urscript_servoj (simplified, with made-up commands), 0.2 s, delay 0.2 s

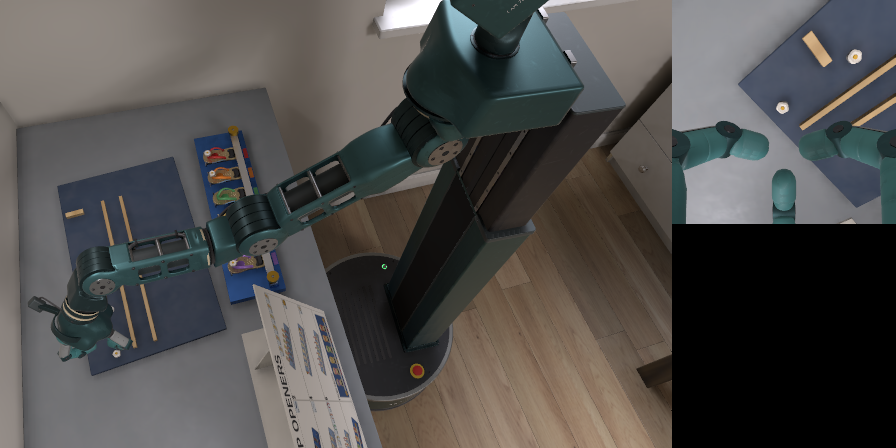R joints -8 58 40 15 -60 157, 709 113 108, 0 0 -100, -88 -47 0, 26, tips 0 -22 137, 18 11 136, -18 10 137. Torso joints 654. Base. Camera 419 488 1135, -19 -46 -87, -97 24 9
servoj([-0.1400, 1.0116, 0.6978, 0.2568, -1.0551, 2.7362])
rq_move(210)
set_thumb([0.000, -0.022, 0.137])
set_index([0.018, 0.011, 0.136])
set_middle([-0.018, 0.010, 0.137])
set_torso([0.654])
set_base([0.000, 0.000, 0.0000])

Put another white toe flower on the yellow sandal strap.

servoj([-0.1401, 1.0135, 0.6961, 0.2566, -1.0545, 2.7362])
rq_move(211)
set_index([0.018, 0.011, 0.137])
set_middle([-0.018, 0.011, 0.137])
set_torso([0.611])
set_base([0.000, 0.000, 0.0002])
